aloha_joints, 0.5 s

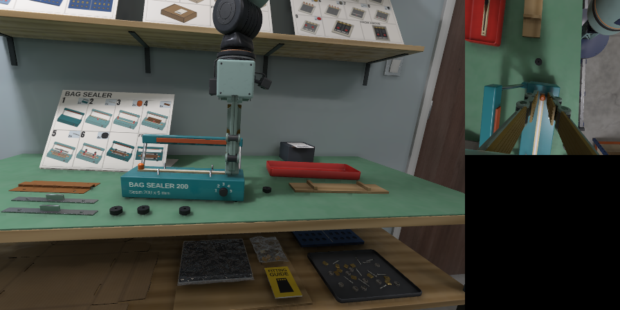R joints 45 27 122 0 30 143, 464 -437 88, 0 0 -100, 13 99 0, 26. Torso joints 25. Base. Camera 540 101 237, -14 -96 -23, -99 13 4
[0.788, 0.479, 2.132, -0.001, 0.530, 2.488, 0.15, 0.025, 0.000, 0.000, 0.000]

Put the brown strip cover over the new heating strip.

[0.763, 0.459, 2.080, -0.001, 0.602, 2.514, 0.19, 0.025, 0.000, 0.000, 0.000]
